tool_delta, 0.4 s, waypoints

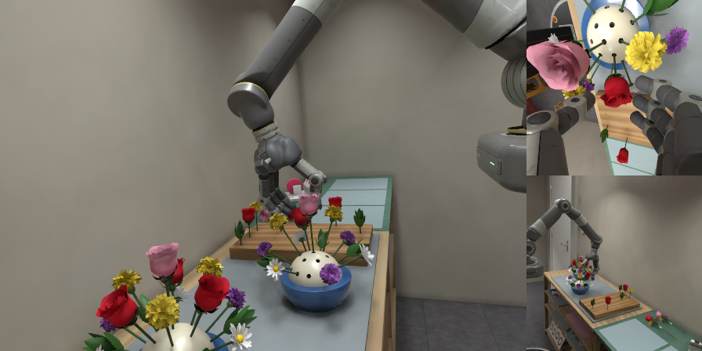R 67 215 842, 34 94 5, -85 28 45, 54, tips 0 -40 176, 30 37 178, 0 38 178, -30 38 178. Base. Camera 426, -1 16 99, 100 9 0

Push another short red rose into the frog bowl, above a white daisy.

R411505492494489506505t500497500i500503500m500503500r500503500 B500500500
